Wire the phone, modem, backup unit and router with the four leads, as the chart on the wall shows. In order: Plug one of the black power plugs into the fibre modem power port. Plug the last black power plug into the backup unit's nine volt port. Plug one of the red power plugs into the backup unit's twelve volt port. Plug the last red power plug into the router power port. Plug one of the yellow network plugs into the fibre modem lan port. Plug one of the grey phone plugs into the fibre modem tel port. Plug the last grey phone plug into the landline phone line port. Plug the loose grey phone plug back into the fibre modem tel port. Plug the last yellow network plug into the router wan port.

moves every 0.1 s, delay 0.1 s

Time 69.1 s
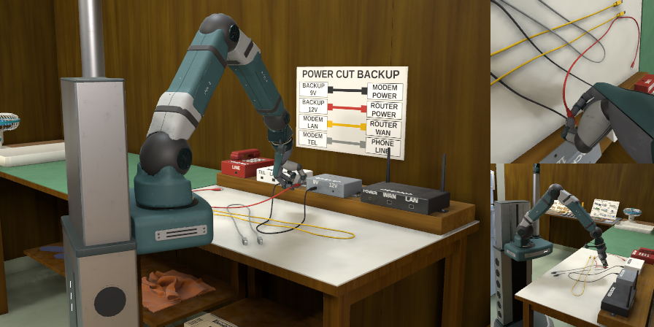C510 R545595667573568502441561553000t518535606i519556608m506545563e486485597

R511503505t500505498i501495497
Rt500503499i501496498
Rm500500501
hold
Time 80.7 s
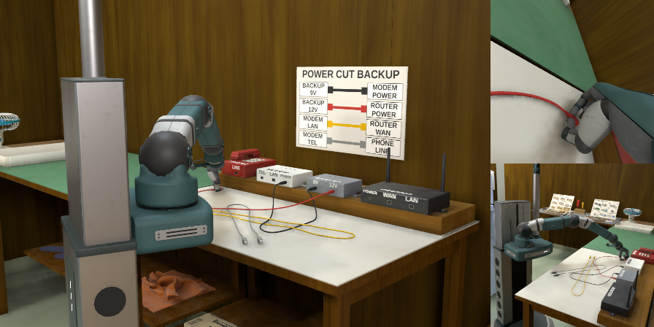C510 R474617751520597511485492599000t518535605i518557608m507543569e464535636

R504491492500508506500
R508494484499514511500
R510497480499518514500
R509501481500517514500
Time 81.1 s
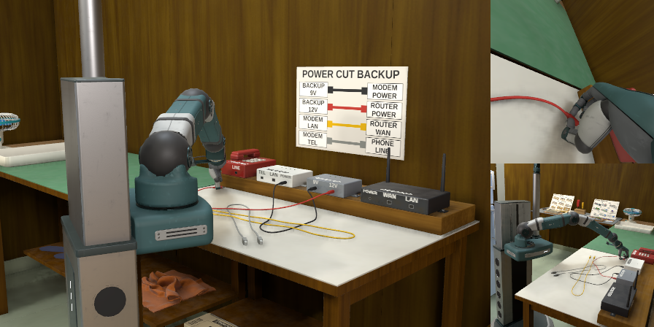C510 R476615747510599508499492600001t517535606i518556608m507544568e465527634

R506506488500511509500
R503510495500504503500
R501511499
R500508500
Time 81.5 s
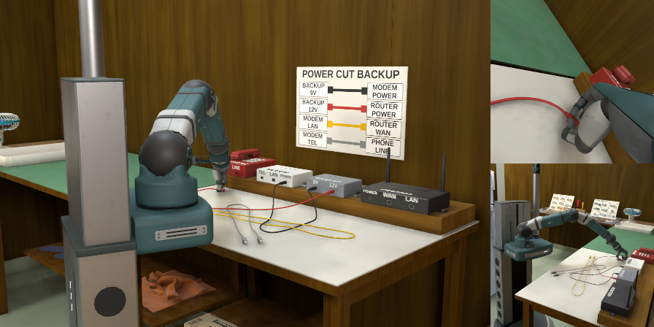C510 R477618743501600508513492599001t517535606i519556608m507544568e466525633

R500505500
hold
hold
Rt501504499i501496499m500500499
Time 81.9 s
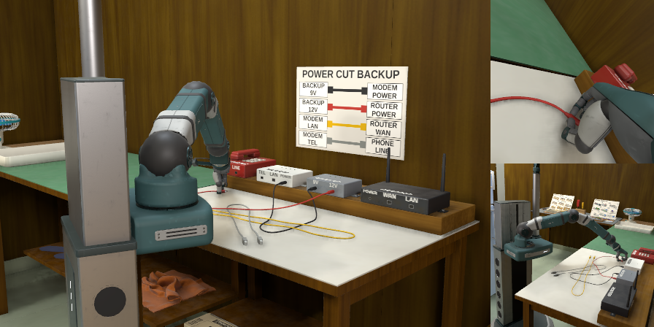C510 R477618743501600508513492599000t517535605i519556607m507544568e466526633

R500504500499499499500m500500497
R500504500499492493500
R500503500499484487500m500500497
R499502500500481483500m500501498
R499501500501480482500i500496498m500501498
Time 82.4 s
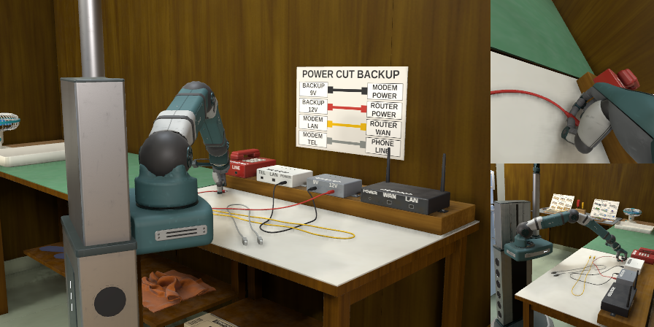C510 R478618743512599508498492600000t518535605i519555608m507544564e466525633

R499501500502481482500
R499501500503482483500
R499501499504483483500
R499501499506484483500
